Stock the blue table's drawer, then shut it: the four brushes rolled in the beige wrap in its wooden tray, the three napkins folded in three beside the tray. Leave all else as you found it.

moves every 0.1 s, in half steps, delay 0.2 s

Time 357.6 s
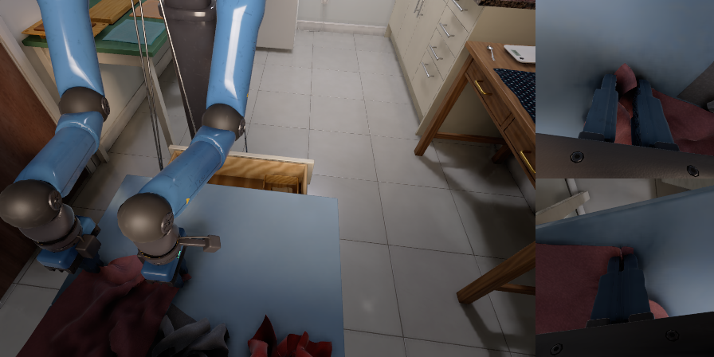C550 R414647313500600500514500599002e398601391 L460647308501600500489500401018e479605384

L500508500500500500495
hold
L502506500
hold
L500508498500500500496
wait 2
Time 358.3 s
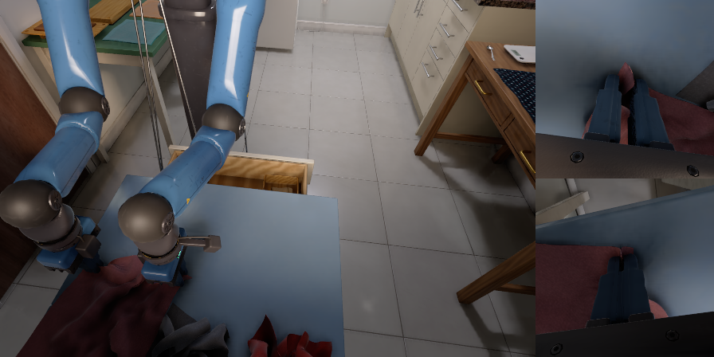C550 R414647314500600500514500599002e398601391 L460647308500600500489500401009e479605384

hold
L500506500500500498497
hold
L500508500500500500505
hold
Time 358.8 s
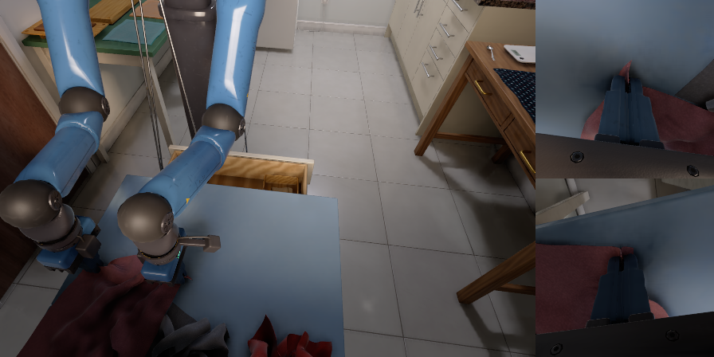C550 R414647314500600500514500599002e398601391 L460647308501600500489500401003e479605384

L500508500500500500497
hold
L500508500502500500497
hold
hold
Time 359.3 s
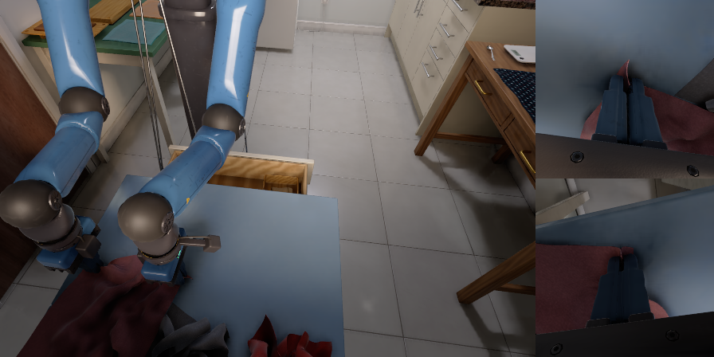C550 R414647314500600500514500599002e398601391 L460647308500600500489500401006e479605384

hold
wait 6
R500488500492498501500 L502488500490500501500
R500470500482496502500 L502470498480498502500
R500456500478496504500 L500456498478498502500
R498450500478496504500 L500450500478500502500
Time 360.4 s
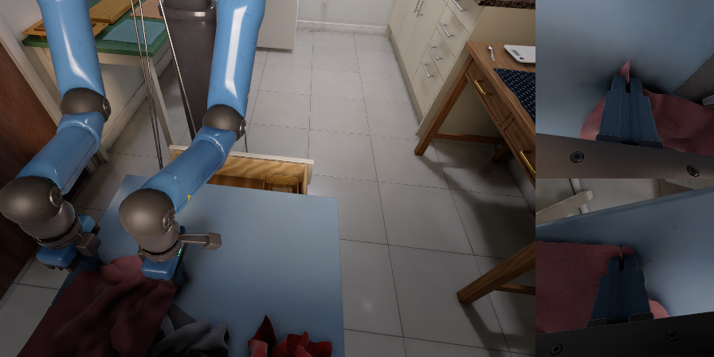C550 R414644313499600493513507599002e397603394 L460645308500600492489492401002e480607387

R498444496474496503500 L500444496476500503500
R497440490472498503500 L499440492472500503500
R497438488472500503500 L499438490472500503500
R497436488472500503500 L501434490472500503500
R497434490472500503500 L501432490472500503500
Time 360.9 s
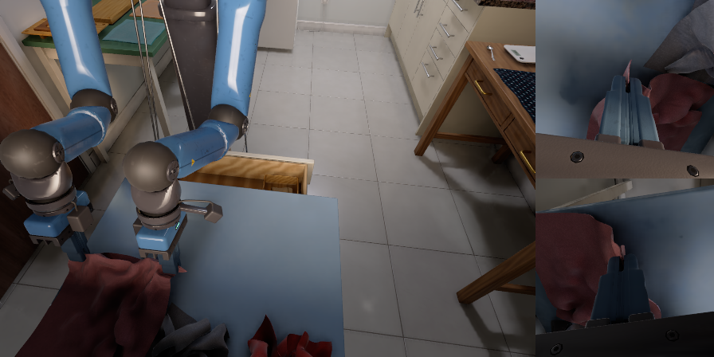C550 R413629312497595469510531594002e398607400 L460629306497595469490469406002e481610393

R497432490472500503500 L501432490472500503500
R497432490472500503500 L501434490472500503500
R497436490474500503500 L499438490472500503500
R499462494484500502500 L499462494
R500488498 L500486498494500501500
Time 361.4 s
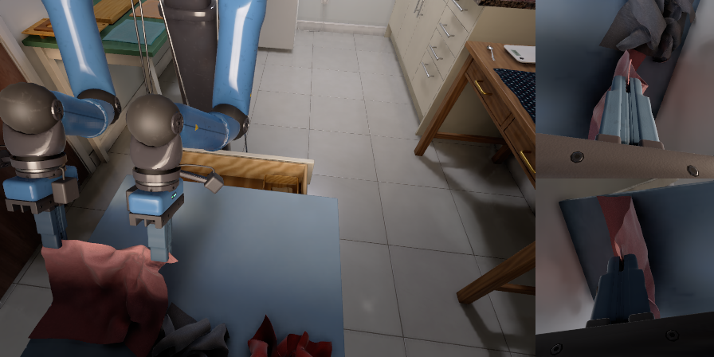C550 R413610309494584445508555583002e398609402 L460610304494583445491445417002e481612395

hold
hold
hold
L500500502
hold
R500502500
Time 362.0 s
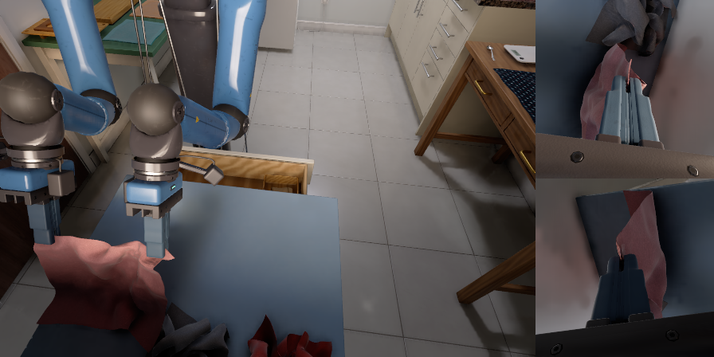C550 R412609309494582444508557582002e398609403 L460609303494582443492443419002e481612396

hold
hold
hold
R500496502498500500500 L500496500
R500484500e500486502 L500484500e500484500
R500468500e500466500 L500466500e500466500
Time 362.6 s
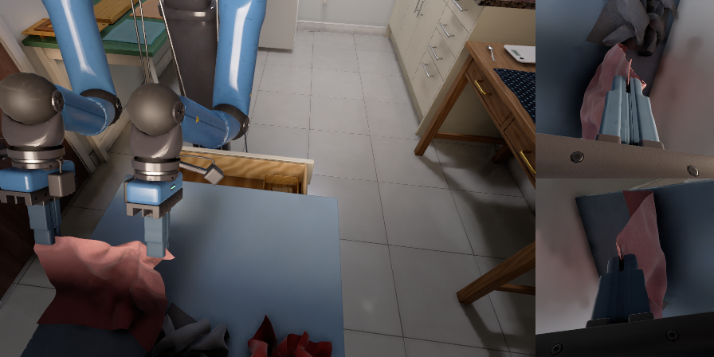C550 R412609309494582444508557582002e398609403 L460609303494582443492443419002e481612395

R500452500e500456498 L500454502e500456498
R500446502e501454494 L500448502e497456494
R500452502e502458496 L500452500e498458496
R500462500e500460500 L500460500e500460500
R500462500e500460500 L500462500e500460502
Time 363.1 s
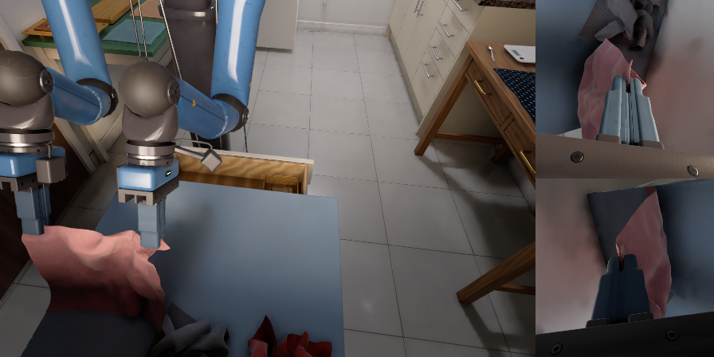C550 R413597309494582443508557582002e399598402 L460596303494582443492443419002e481601394

R500460500e500460500 L500460500e500460500
R500464502e498462502 L500466502e500462504
R500480502e499470506 L500480502e503470508
hold
R500500500
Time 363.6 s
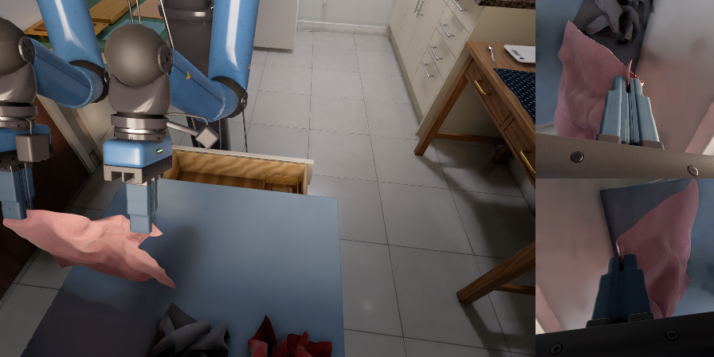C550 R413588309494582443508557582002e398588403 L460588303494582443492443419002e481591395

hold
hold
hold
hold
B499501500
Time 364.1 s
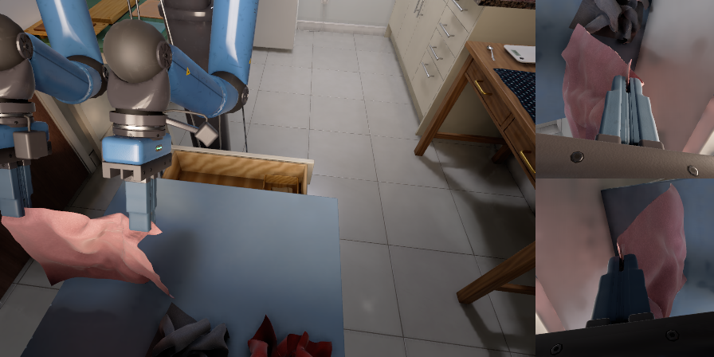C550 R412588308494582443508557582002e398588403 L460588303494582443492443419002e481591396

L500498500 B496506500
B491515500
B486525500
B482533501
B479538501
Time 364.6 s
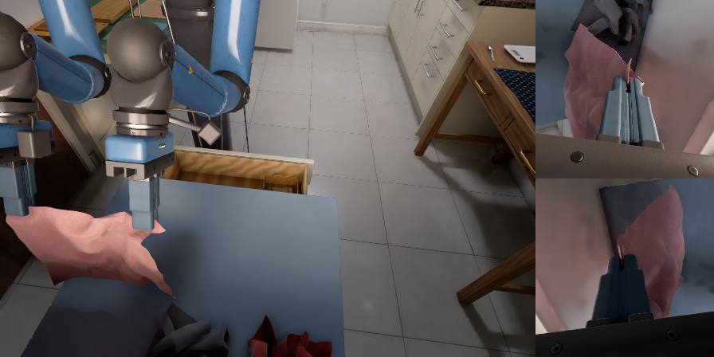C550 R417588311494582443509557582002e405588406 L465588306494582443491443418002e487591398

B477540501
B477539501
B480536500
B483531500
B486524500
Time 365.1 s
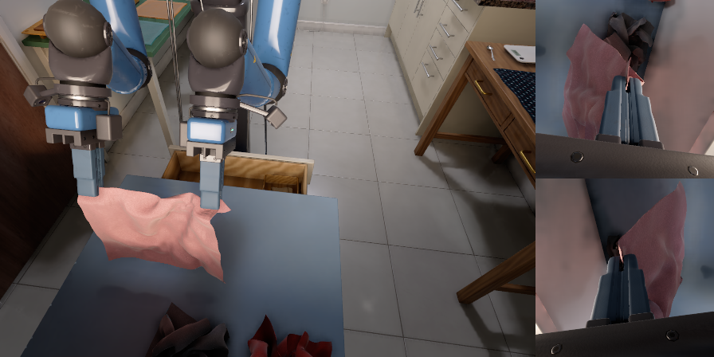C550 R442588321494582443508557582002e427588415 L490587316494582443492442419002e510591408

B491515501
B496506500
hold
hold
hold
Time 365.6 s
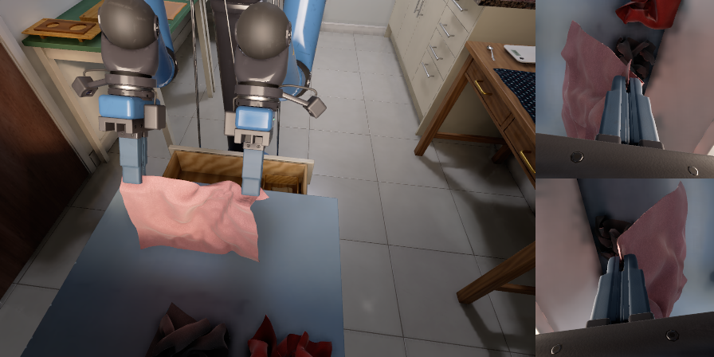C550 R451587325493582443508557582002e435588419 L498587320494582443492442419002e518591412

hold
L506498501500500500500
L504498502
hold
hold
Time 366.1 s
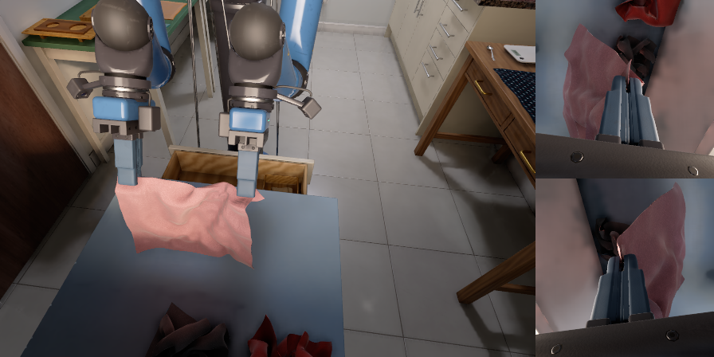C550 R450588324494582443508557582002e435588419 L497587319494582443492443418002e518590411

hold
hold
hold
hold
hold
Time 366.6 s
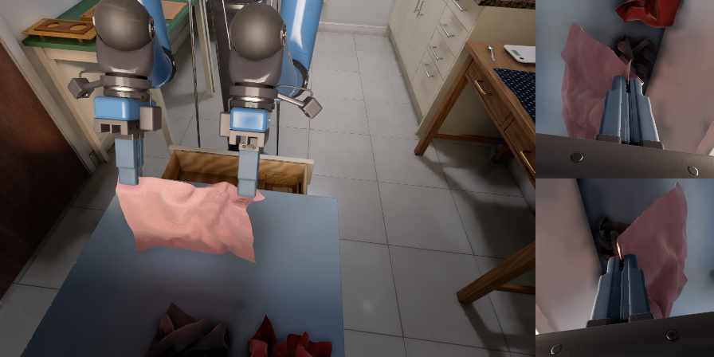C550 R449588324494582443508557582002e435588419 L497587319494582443492443418002e518590411

hold
hold
hold
hold
hold
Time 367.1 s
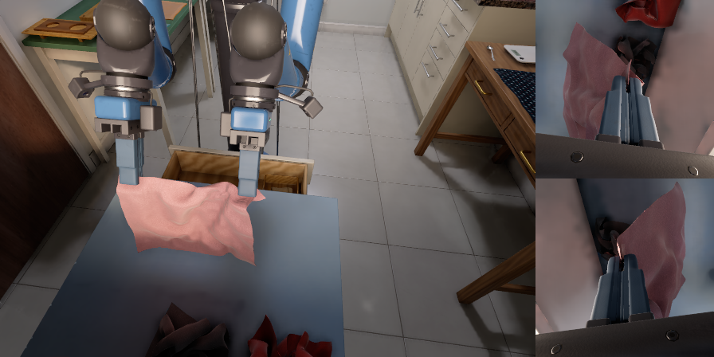C550 R450588324494582443508557582002e435588419 L497587319494582443492443418002e518590411

R495502525 L495502525
R489504547498500500500 L489504547498500500500
R486504558 L488504558
R484504558498500500500 L488504558498500500500
R486504556 L488506556
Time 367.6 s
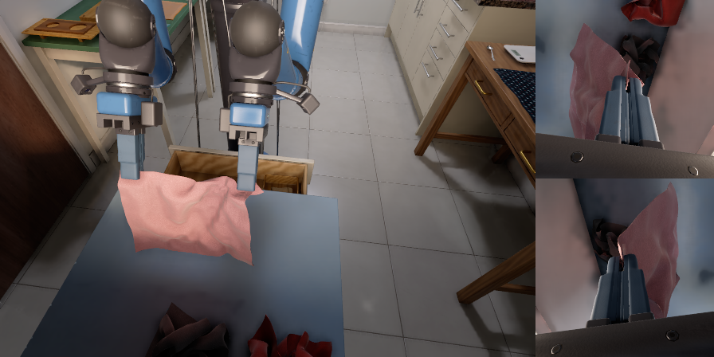C550 R448589331494581442508558581002e433592425 L496588326494582442492442419002e518593418

R488506554 L488506554
R488506554498500500500 L488506554498500500500
R486506554 L490508553
R486506554 L488506556
R486504556 L488504556
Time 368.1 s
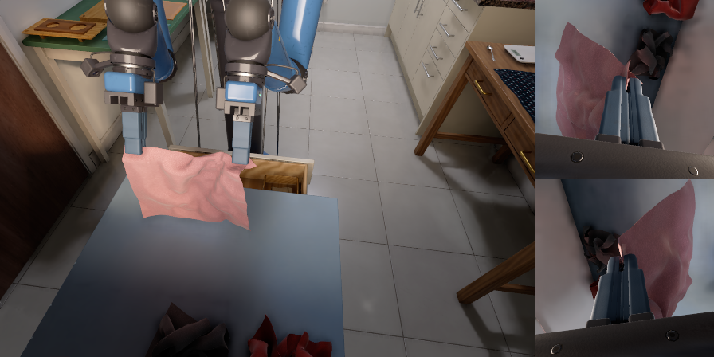C550 R444590348494580441508559580002e430597439 L492590342494580441492441420002e520597430

R488506556498502500500 L490506555498502500500
R490510555 L492510557
R497512561506500499500 L497514561504500500500
R501516564512500499500 L501516562512500499500
R505520564514500498500 L505518562514500498500
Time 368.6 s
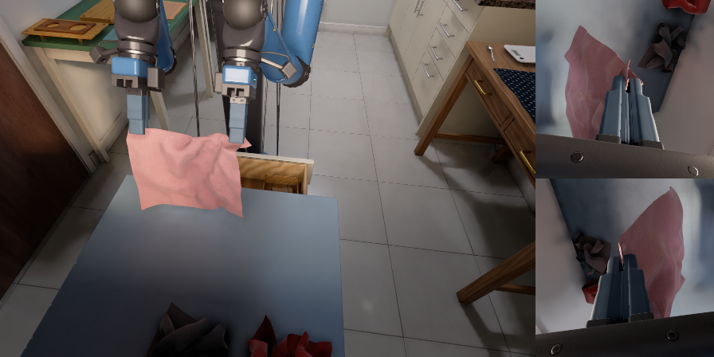C550 R441592364494581441509559580002e426600453 L490593359494581441491441420002e524600443

R507522560514500498500 L507522560514500498500
R506522552512500499500 L506522554512500499500
R505522546508500499500 L505522546508500499500
R504524540506500499500 L504524538508500499500
R504526532506500499500 L504526532508500499500
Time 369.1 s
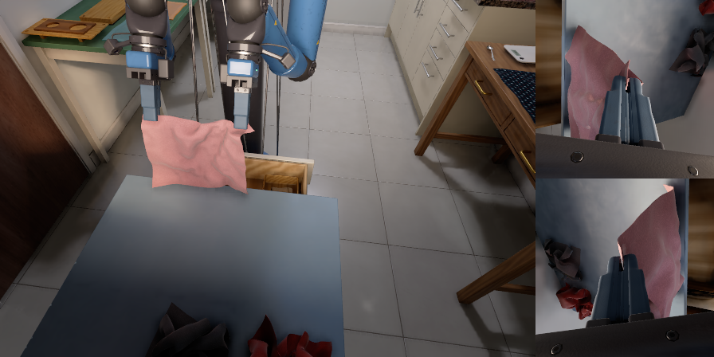C550 R442598378495586450509550586002e422600463 L491598373495586450491449414002e529600451

R502528518 L502528520
R501528508502500500500 L501528508
R500528502 L500528500
R500530498 L500530498
R500530496 L500530498
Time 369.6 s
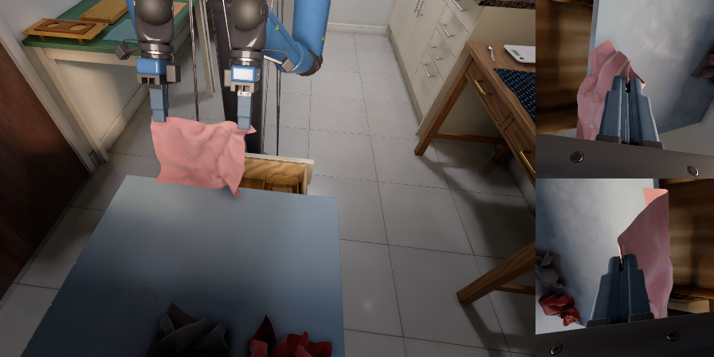C550 R443606384495588453510547588002e419600471 L492606379495588453491453412002e534600458

R500526496 L500526498
R500516500 L500516498
hold
R500500500
hold
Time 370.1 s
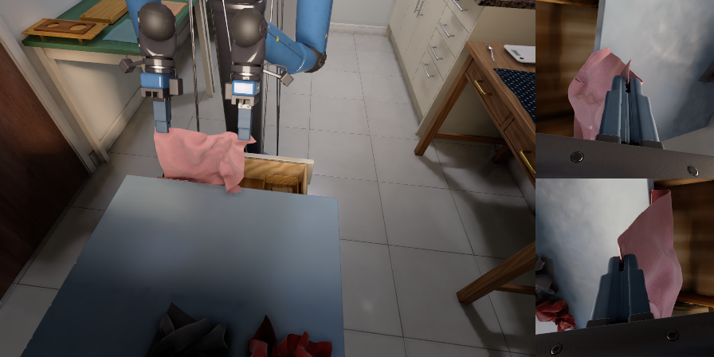C550 R443612383495588453510547588002e417600474 L492611378495588453491453412002e536600460

hold
hold
hold
R498506484 L498506484498500502500
R496512468498498500500 L496512468
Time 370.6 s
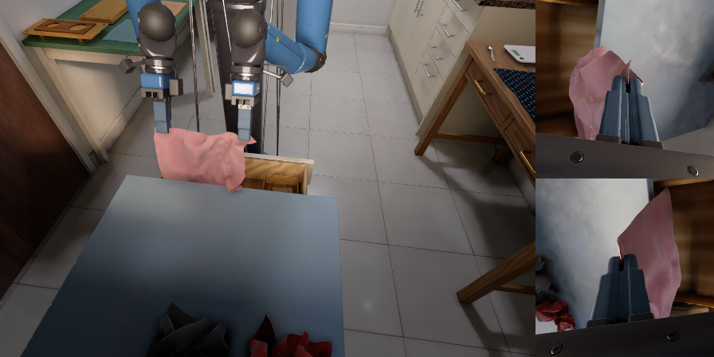C550 R443612383495588453510547588002e417600474 L492611378495588453491453412002e536600460

R498514460496498500500 L496516462498500500500
R498514460 L498516462496500500500
R496514462496500500500 L498514460
R496516464 L496514462496500500500
R496518462494500501500 L496516460494500501500
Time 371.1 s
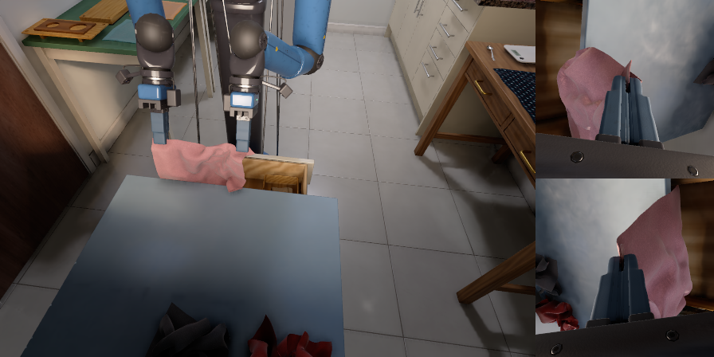C550 R442615374495587451509549587002e420600469 L491615369494587451491451413002e533600457

R495518458492500501500 L495520458492500501500
R495520456492500501500 L495522456492500501500
R495522454492500501500 L495520456492500501500
R495522456492500501500 L495520456492500501500
R495522458492500501500 L495522456492500501500
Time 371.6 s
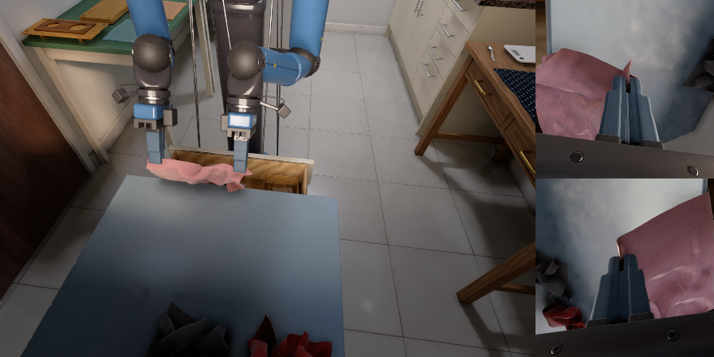C550 R441621363495584447508554584002e422600464 L490621358494584447491446416002e530600453

R497522458490500501500 L495524458490500501500
R495524458490500501500 L496524460488500501500
R496524460490500501500 L498524460488500501500
R496524460488500501500 L498524460488500501500
R496524460488500501500 L496524460490500501500
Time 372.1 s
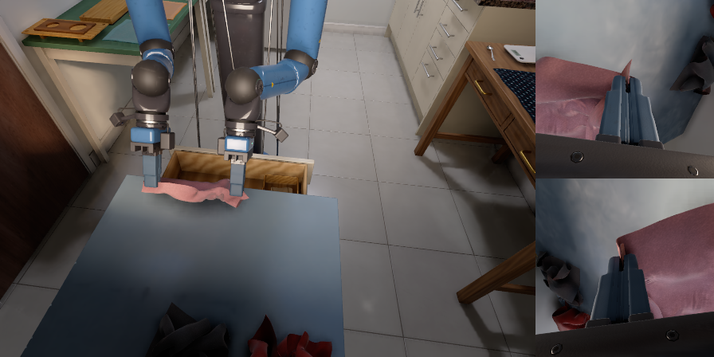C550 R440627351494580440508560579002e423600460 L488627346493579439492439421002e528600449

R496524462488500501500 L496524462490500501500
R496524468490500501500 L496524466490500501500
R497522472492500499500 L497522470492500501500
R497520474494500501500 L497520474492500501500
R497520476494500501500 L498520478492500501500
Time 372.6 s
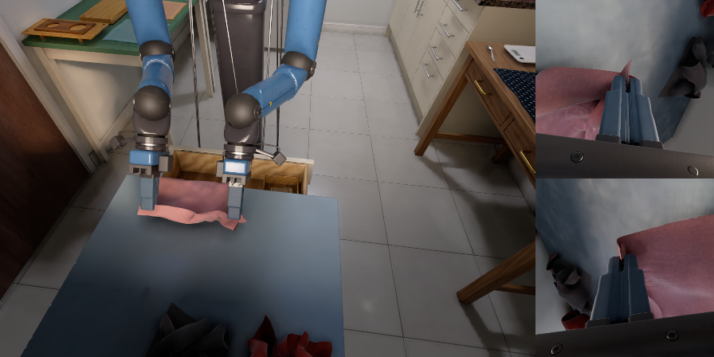C550 R439635340493573432507569572002e424600457 L487635334492573432493432427002e527600446

R498512486 L499512488
R500504496498500500500 L500504496
hold
hold
R500496504 L500496504
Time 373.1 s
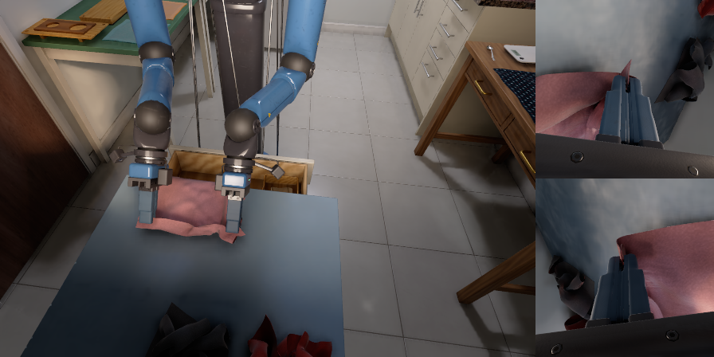C550 R438638336493571430507571570002e424600455 L487638331492571430493429430002e526600445

R502480516504500500500 L502480516504500500500
R503462530506500499500 L503462530506500499500
R504454536508500499500 L504454538508500499500
R504454538508500499500 L504452538508500499500
R504454538508502499500 L504452538508500499500
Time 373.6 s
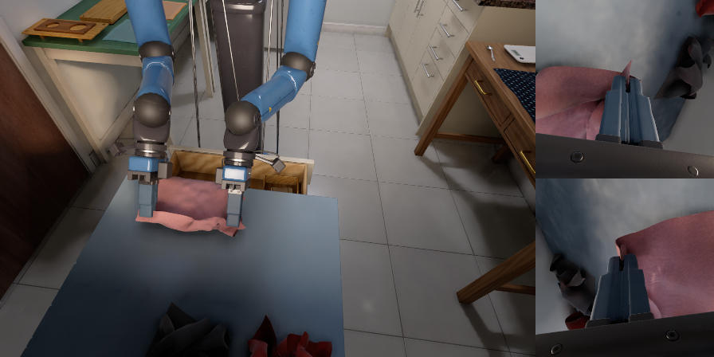C550 R439631342493574433507568573002e423600458 L487631337492573432493432427002e527600447

R504454540508502499500 L504454540508500499500
R505454544508500499500 L505454542510500499500
R505452548510500499500 L505454546510500499500
R505452550512500499500 L505452550510500499500
R506452552512500499500 L506452552510500499500
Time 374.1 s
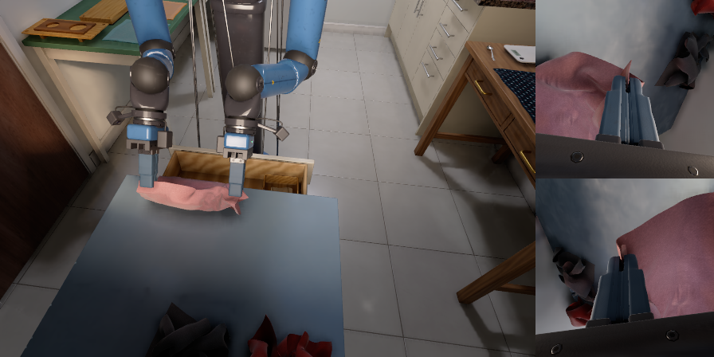C550 R440618354494579439509562578002e423600461 L489618348493579439492438422002e529600450

R506452552510500499500 L506454554512500497500
R506456554510500499500 L506456556512500497500
R506462558510500501500 L504462558510500499500
R507468562508500501500 L505468562508500499500
R505472566508500499500 L507472566506500499500
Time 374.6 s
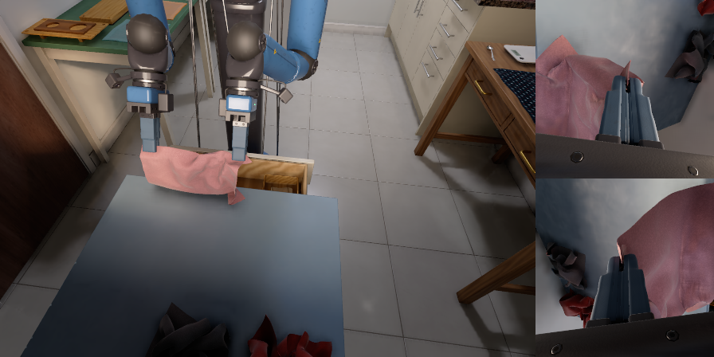C550 R442607367495584446509555583002e422600463 L490606362494584446491445417002e529600451

R507476564508500499500 L507476562506500499500
R504486538 L504486538
R501496510 L501494512
R500500498 L500500500502500500500
hold
